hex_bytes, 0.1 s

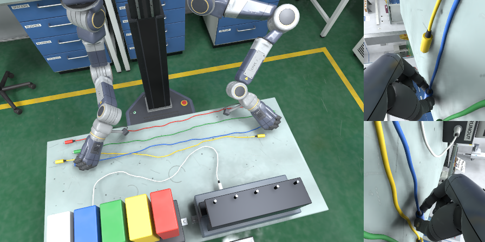R -391 930 316, -76 64 -13, 17 0 -99, 2, tips 15 34 124, 16 58 125, 7 44 71, -10 40 63, -21 39 57. L 385 930 497, 72 65 24, -32 0 95, 1, tips 15 -35 123, 16 -58 125, 6 -44 72, -10 -40 64, -21 -39 57. Base. Camera 943, 0 88 48, 100 0 0

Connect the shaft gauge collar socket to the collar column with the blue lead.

7C38097BF7ED7FD7EDFFF8008008008008008008008007F48007FF7F480080E7E97C07F37C182F7FC821FFF8008008008008008008008008008008017F48007F37F6800800800
